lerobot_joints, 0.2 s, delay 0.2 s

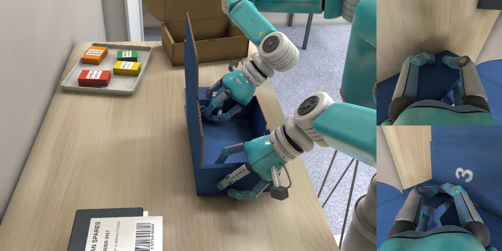R joints 77 53 -76 133 35 -94 -34, 476 -172 29, 71 -6 -70, -43 75 -50, 1, tips 0 -7 122, 7 0 123, 0 7 123, -8 0 121. L joints 104 45 -100 119 -134 61 150, 505 62 36, 64 -21 -74, 68 61 40, 31, tips 0 17 123, 20 0 123, 0 -28 123, -25 0 123. Torso joints 307. Base. Camera 698 552 573, -18 -77 -61, -97 23 0
{"right_j1.pos": 77.4, "right_j2.pos": 53.2, "right_j3.pos": -76.1, "right_j4.pos": 132.5, "right_j5.pos": 35.5, "right_j6.pos": -93.7, "right_j7.pos": -33.9, "right_grip.pos": 0, "right_thumb_x.pos": 0.0, "right_thumb_y.pos": -6.6, "right_thumb_z.pos": 121.8, "right_index_x.pos": 7.0, "right_index_y.pos": 0.0, "right_index_z.pos": 122.5, "right_middle_x.pos": 0.0, "right_middle_y.pos": 7.4, "right_middle_z.pos": 123.0, "right_ring_x.pos": -7.7, "right_ring_y.pos": 0.0, "right_ring_z.pos": 121.1, "left_j1.pos": 104.4, "left_j2.pos": 44.8, "left_j3.pos": -99.6, "left_j4.pos": 119.2, "left_j5.pos": -133.6, "left_j6.pos": 60.7, "left_j7.pos": 149.7, "left_grip.pos": 25, "left_thumb_x.pos": 0.0, "left_thumb_y.pos": 16.9, "left_thumb_z.pos": 123.1, "left_index_x.pos": 19.7, "left_index_y.pos": 0.0, "left_index_z.pos": 123.0, "left_middle_x.pos": 0.0, "left_middle_y.pos": -27.8, "left_middle_z.pos": 123.4, "left_ring_x.pos": -24.6, "left_ring_y.pos": 0.0, "left_ring_z.pos": 123.1, "t1.pos": 307.2, "forward.pos": 0.0, "left.pos": 0.0, "turn_left.pos": 0.0}

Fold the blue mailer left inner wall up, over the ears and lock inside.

{"right_j1.pos": 76.2, "right_j2.pos": 52.9, "right_j3.pos": -78.0, "right_j4.pos": 132.4, "right_j5.pos": 31.8, "right_j6.pos": -93.8, "right_j7.pos": -33.2, "right_grip.pos": 0, "right_thumb_x.pos": 0.0, "right_thumb_y.pos": 13.8, "right_thumb_z.pos": 106.6, "right_index_x.pos": -23.5, "right_index_y.pos": 0.0, "right_index_z.pos": 97.0, "right_middle_x.pos": 0.0, "right_middle_y.pos": -24.5, "right_middle_z.pos": 95.6, "right_ring_x.pos": 19.8, "right_ring_y.pos": 0.0, "right_ring_z.pos": 98.5, "left_j1.pos": 104.3, "left_j2.pos": 44.9, "left_j3.pos": -99.6, "left_j4.pos": 119.0, "left_j5.pos": -133.6, "left_j6.pos": 60.4, "left_j7.pos": 149.5, "left_grip.pos": 18, "left_thumb_x.pos": 0.0, "left_thumb_y.pos": 8.9, "left_thumb_z.pos": 123.1, "left_index_x.pos": 12.1, "left_index_y.pos": 0.0, "left_index_z.pos": 123.1, "left_middle_x.pos": 0.0, "left_middle_y.pos": -26.7, "left_middle_z.pos": 123.1, "left_ring_x.pos": -25.2, "left_ring_y.pos": 0.0, "left_ring_z.pos": 122.9, "t1.pos": 306.6, "forward.pos": 0.0, "left.pos": 0.0, "turn_left.pos": 0.0}
